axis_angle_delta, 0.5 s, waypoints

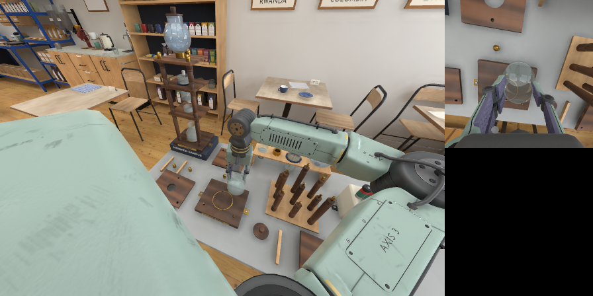R 509 298 134, 1 0 -100, 56 -83 1, 48. Base. Head 48 42. Camera 212 62 614, 50 55 -67, 74 -67 0

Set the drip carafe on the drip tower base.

position: -1.5 0.2 -0.2; rotation: 0.02 0.02 1.00 5.8; gripper: 4.3
base: 0.0 0.0 0.0
head: -0.1 0.0
